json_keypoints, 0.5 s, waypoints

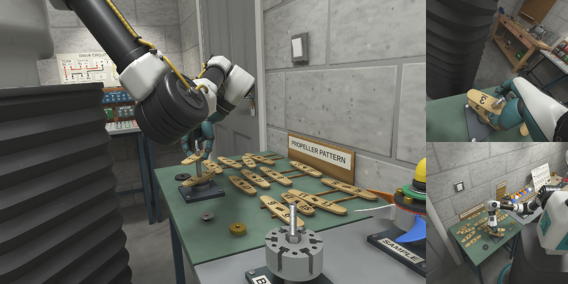R 307 -258 115, -20 3 -98, 2 100 2, 32, tips 15 24 124, 24 71 125, 6 71 125, -10 43 56, -22 42 51. Base. Camera -356 -632 322, 88 43 -22, 42 -90 -7
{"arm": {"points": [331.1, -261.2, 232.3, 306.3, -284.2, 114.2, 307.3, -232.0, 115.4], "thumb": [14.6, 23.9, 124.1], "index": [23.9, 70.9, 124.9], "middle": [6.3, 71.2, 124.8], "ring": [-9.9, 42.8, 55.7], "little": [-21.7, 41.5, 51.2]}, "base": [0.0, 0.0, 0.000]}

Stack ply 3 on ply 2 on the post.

{"arm": {"points": [333.6, -259.6, 177.4, 306.9, -276.4, 60.1, 307.7, -238.9, 60.6], "thumb": [16.0, 40.7, 120.1], "index": [22.4, 63.5, 123.1], "middle": [6.0, 62.4, 121.9], "ring": [-10.1, 42.3, 55.9], "little": [-21.2, 41.1, 51.7]}, "base": [-0.1, -0.1, 0.000]}
